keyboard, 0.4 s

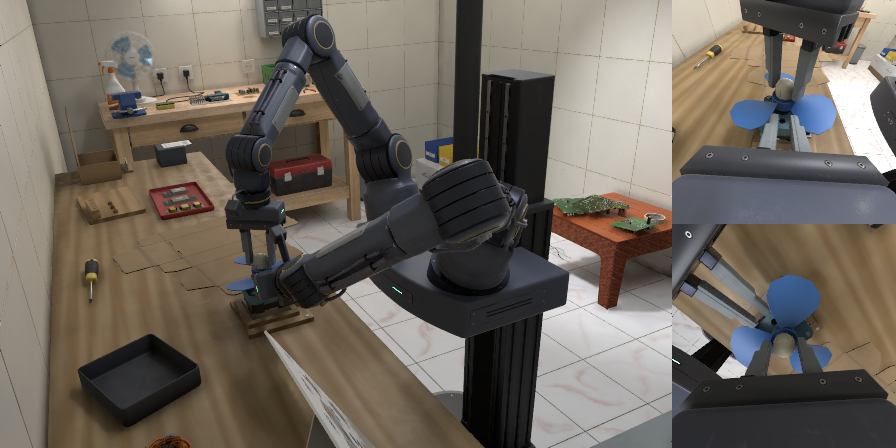R -182 505 1059, 0 100 0, -98 0 21, 38. L -156 527 1004, -38 41 83, 91 0 42, 16. Base. Camera 640, -2 38 92, 100 5 0

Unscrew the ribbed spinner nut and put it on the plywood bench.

R> x38
